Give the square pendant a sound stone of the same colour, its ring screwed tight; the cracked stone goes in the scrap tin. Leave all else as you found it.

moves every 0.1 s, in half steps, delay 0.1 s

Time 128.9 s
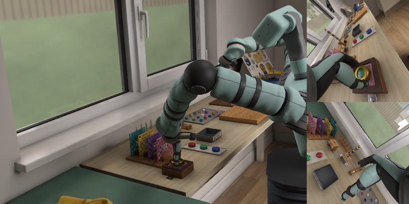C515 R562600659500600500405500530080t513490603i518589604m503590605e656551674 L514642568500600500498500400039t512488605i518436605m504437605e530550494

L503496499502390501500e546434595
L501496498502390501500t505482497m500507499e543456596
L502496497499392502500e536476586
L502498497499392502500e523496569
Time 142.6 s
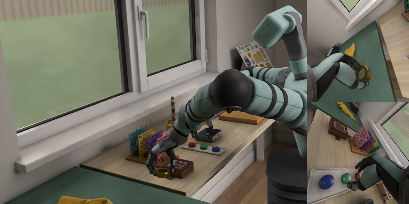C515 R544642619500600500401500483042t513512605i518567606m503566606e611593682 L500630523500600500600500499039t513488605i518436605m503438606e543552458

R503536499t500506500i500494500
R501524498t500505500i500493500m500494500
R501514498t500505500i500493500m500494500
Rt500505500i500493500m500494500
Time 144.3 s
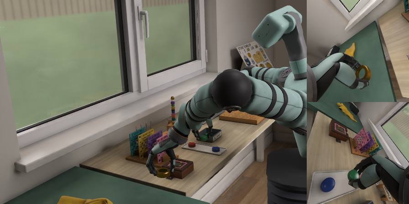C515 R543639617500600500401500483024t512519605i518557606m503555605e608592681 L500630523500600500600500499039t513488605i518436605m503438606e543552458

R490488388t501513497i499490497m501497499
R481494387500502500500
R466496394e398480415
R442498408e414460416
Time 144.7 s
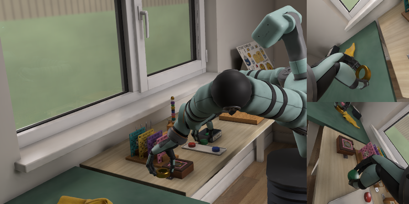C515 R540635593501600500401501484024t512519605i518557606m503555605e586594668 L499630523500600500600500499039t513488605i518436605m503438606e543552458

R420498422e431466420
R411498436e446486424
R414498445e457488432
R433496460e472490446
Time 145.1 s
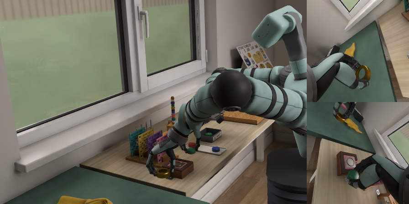C515 R524636575501600501401501484024t512519605i518557606m504555605e569587650 L500630523500600500600500499039t513488605i518436605m503438606e543552458

R458496476
R481496492498502503500
R496498499
hold
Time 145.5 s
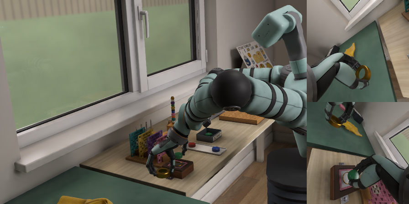C515 R514636568501600501401501485024t512519605i518557606m504555605e565585641 L500630523500600500600500499039t513488605i518436605m503438606e543551458

hold
R501514503
R501528503
R502528504t502513497m500497499
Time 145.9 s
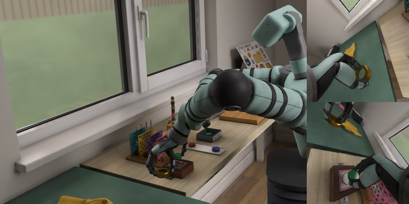C515 R513637568500600500401500485024t512519605i518557606m504555605e565586641 L500630523500600500600500499039t513488605i518436605m503438606e543551458

R503520502
R502512501
R499506502
R502500501
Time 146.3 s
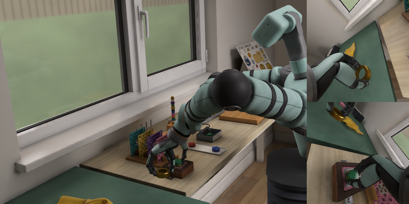C515 R513642568500600500401500485024t513519605i518557606m503555605e565589641 L500630523500600500600500499039t513488605i518436605m503438606e543551458

R503498499e497494498
R504498501e497488498
Re498490499
R503498502
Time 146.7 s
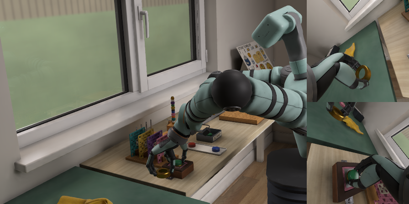C515 R513643568500600500401500485024t513519605i518557606m503555605e564588641 L500630523500600500600500499039t513488605i518436605m503438606e543552458

R504498505t502510498i500492498m500498500
R503498502t501503500i500497500m500499500
Rt500499500i500501500m500501500
Rm500502500
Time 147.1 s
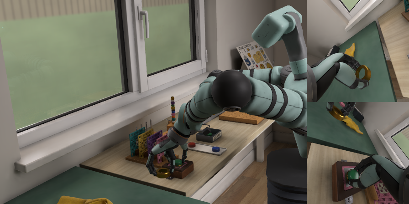C515 R513643569500600500401500485025t513518605i519557606m503555605e565587641 L500630523500600500600500499039t513488605i518436605m503438606e543552458

Rt500498500i500502500m500503500
Rt500498500i500502500m500503500
Rt500495499i500507499m500508500
R502498501t500496500m500511501
Rt500498500m500508501
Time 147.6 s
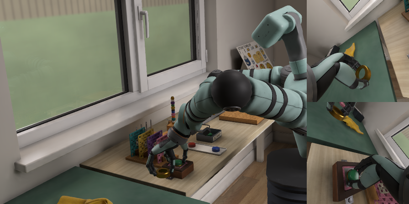C515 R513643569500600500401500485032t513515605i518561606m503559605e565587641 L500630523500600500600500499039t513488605i518436605m503438606e543552458

R503496499i499502500m500503500
R503488499t500501500
R502476501 L503496502499498502500
R505460503 L507496515499492502500
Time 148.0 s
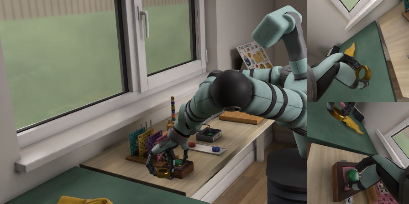C515 R513643568500600500401500485040t513513605i518566605m503566605e564586641 L500630523500600500600500499039t513488605i518436605m503438606e543552458

R510448510 L513498531500484500500
R527450528 L521498558500468500500
R546458546 L528500585500454500500
R568468567 L534500606500444500500e463466672
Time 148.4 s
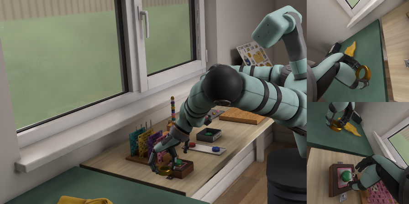C515 R516633571500600500401500485039t513513605i517566605m503566605e566580644 L502630529500600500599500513039t513488605i518436605m503438606e538549469

R584476583 L536500613500438500500e485468687
R590482592 L539500612500436500500
R586482594 L540504608500440500500e532488678
R565482599 L532512588500452500500e551490657
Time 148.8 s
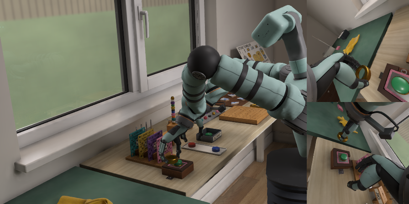C515 R532628588499600500401499485039t513513605i517566605m503566605e579575662 L509631553500600500583500556039t513488605i518436605m503438606e535542507

R544484608 L523516565502464501500e550500620
R526482618 L514518536503480499500e528510568
R512482620 L506514512501492498500e508514530
R505482615 L502508497
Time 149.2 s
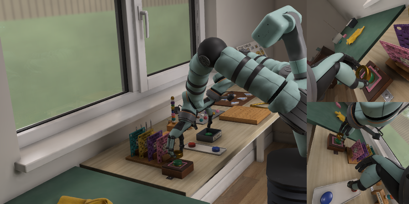C515 R542625609499600499401499485039t513513605i517566605m503566605e604571679 L513634568500600500565501576039t513488605i518436605m503438606e544541533

R505482605
R505486581
R503490551
R501494523
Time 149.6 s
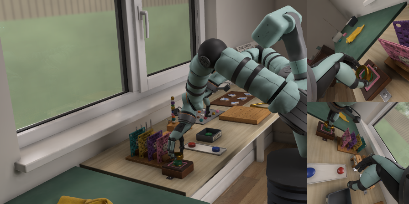C515 R543622635500600499401499485039t513513605i517566605m503566605e625568684 L514636568500600500563500578039t513488605i518436605m503438606e545542534

hold
hold
hold
hold
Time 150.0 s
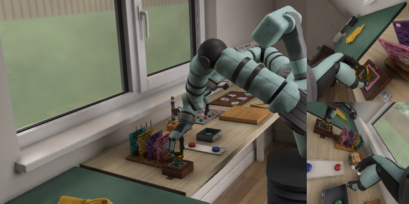C515 R543621638500600500401500485039t513513605i517566605m503566605e627567684 L514636568500600500563500577039t513488605i518436605m503438606e545542534

hold
hold
R501496496 L501498496
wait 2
R502498497
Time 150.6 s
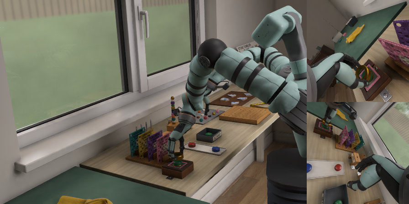C515 R543621638500600500401500485039t513513605i517566605m503566605e627567684 L514637568500600500563500577039t513488605i518436605m503438606e544542534

hold
L502502497
L501510496
L501518496e499512512
L501520496e499512512
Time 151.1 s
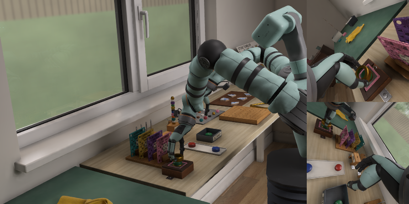C515 R544622638500600500401500485039t513513605i517566605m503566605e627567684 L514638568500600500563500577039t513488605i518436605m503438606e544542535

L501514496t502482497i499510498m501507497e499512512
L502508497e497512508
L502504497e499506504
Le496508502
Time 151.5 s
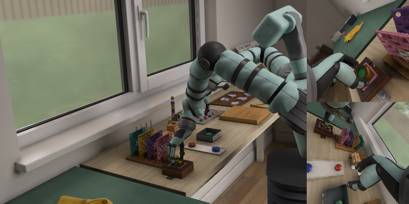C515 R544622638500600500401500485039t513513605i517566605m503566605e627567684 L514642567500600500563500577039t514489605i517436605m504438605e544544537

hold
hold
hold
L499498497500532500500
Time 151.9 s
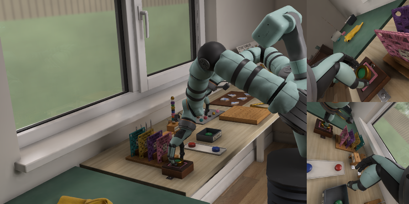C515 R544622638500600500401500485039t513513605i517566605m503566605e627567684 L514642567500600500563500577039t514489605i517436605m504438605e544544537

L498498499500564500500
L498498499502588501500t499482497
L498500499500604500500e462500422
L500500500500610500500e435532379
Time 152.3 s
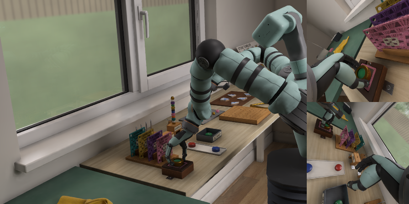C515 R544621638500600500401500485039t513513605i517566605m503566605e627567684 L513642568500600500589500545039t514489605i517436605m504438605e542541530

L500500500501612498500e434550360
L497498501503612499500
L500498500502610501500
L500500500502612501500e493516422
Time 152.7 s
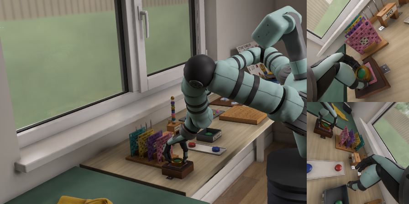C515 R543621637500600500401500485039t513513605i517566605m503566605e627568684 L513642568501600500588499453039t513489605i517437605m504438605e531548503

L502500501501612498500
L502500501500606500500
L499498504503600502500e527450587
L499496504504602501500e513482580
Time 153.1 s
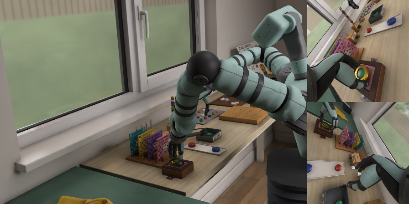C515 R543621637500600500401500485039t513513605i517566605m503566605e627567684 L513642569499600500526500403039t513489605i517437605m504438605e532545497

L503498502498608499500t501481497i500507499m500505499e491522545
L504498498497610501500e471556514
L504498498498612499500e464574507
L504500498498612499500e466588513
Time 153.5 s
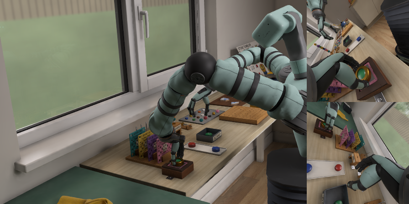C515 R543622638500600500401500485039t513513605i517566605m503566605e627567684 L514642569500600501446500416039t513490605i517437605m504439605e532547507

L502500497499610502500
L502500497499610502500
L504500498500610500500
L504500498498610499500i500510499e512540581
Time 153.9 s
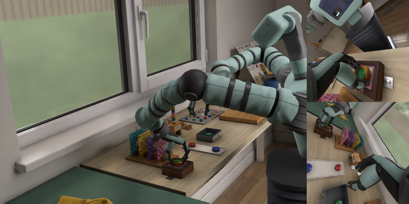C515 R544621638500600500401500485039t513513605i517566605m503566605e627567684 L514642568499600500401499485039t513489604i517436605m503438605e528560515

L504500498500612500500
L502500497500612500500
L502500497500612500500
L502500497499612502500e525488542
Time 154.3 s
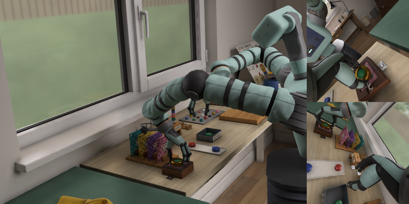C515 R544621638500600500401500485039t513513605i517566605m503566605e627567684 L514642568500600500423500564039t513489604i517436606m503438605e532564530

L501500496499612502500
L501500496500612500500
L499498497500612500500
L499498497500612500500
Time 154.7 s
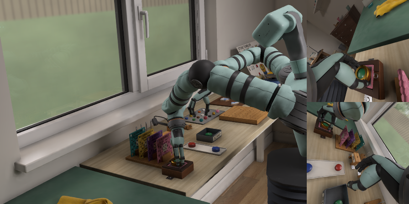C515 R544622638500600500401500485039t513513605i517566605m503566605e627567684 L514642568500600500497500600039t513489604i517437606m503438605e537557536

L498498496500612500500
L497498498500610500500
L498500499500610500500t501483497i500508498m500505499
L498500499501598498500t500493499i500504499m500502499
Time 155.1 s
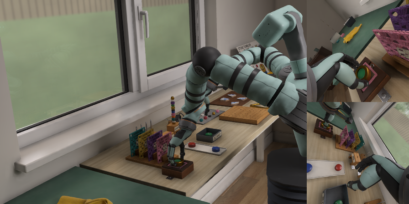C515 R544621638500600500401500485039t513513605i517566605m503566605e627567684 L513642568500600499574501567039t513489604i517437606m503438605e540547532

L498498499501582498500t500501500i500500501m500499500
L501498498502552501500i500499500
Lt500501500i500499500m500498500
L501498498500502500500t500502500i500498500m500498500
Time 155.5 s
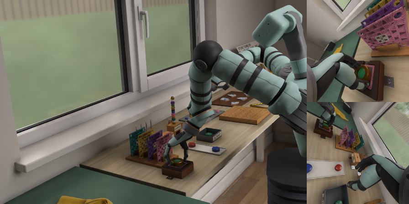C515 R543622638500600500401500485039t513513605i517566605m503566605e627567684 L513642568500600500598500522043t513491604i517435606m503437605e540542525

Lt500504500i500496500m500496500
Lt499504500i500494500m500493500
Lt499501500
L499496497502492501500i500496499m500495500
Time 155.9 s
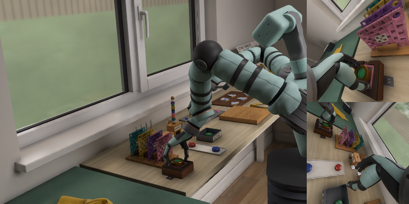C515 R544622638500600500401500485039t513513605i517566605m503566605e627567684 L513643568500600499598500522050t513494604i517431606m503433605e540542525

L501494498502466501500t500505500i500493499m500492500
L503490502500434500500i500494500
L503492502500410500500t500504500
L503494499500394500500
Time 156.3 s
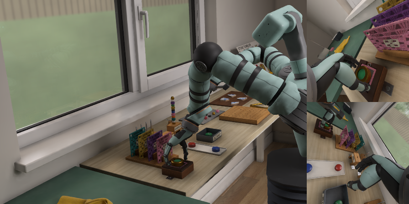C515 R544621638500600500401500485039t513513605i517566605m503566605e627567684 L513641568500600500584500554063t513498605i517423605m503423605e540543529

L502496497500388500500
L503498495500386500500
L502498497500388500500
L502498497500388500500
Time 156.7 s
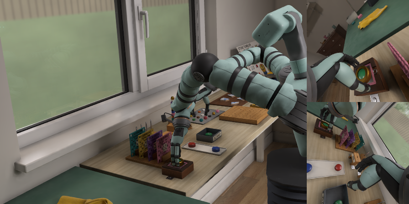C515 R543622638500600500401500485039t513513605i517566605m503566605e627567684 L514641568500600500524500597064t513499604i517422606m503422605e539552536

L502498497502388501500
L502498497502388501500
L502498497501388498500
L502498497501388498500
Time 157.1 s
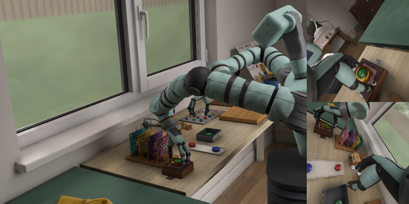C515 R543622638500600500401500485039t513513605i517566605m503566605e627567684 L514641568500600500433500574064t513499604i517422606m503422605e534562534

L502498497500388500500
L501498496500388500500
L501498496502388501500
L502498497502386501500e486486405
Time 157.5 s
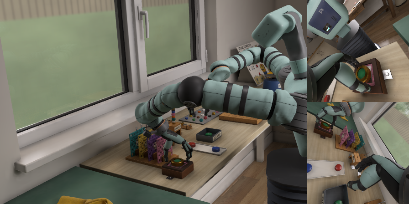C515 R543622638500600500401500485039t513513605i517566605m503566605e627567684 L514641568500600499400500508064t513499604i517422606m503422605e527566519

L504496498502386501500
L503496499502386501500
L501496498502386501500
L501496498503388502500
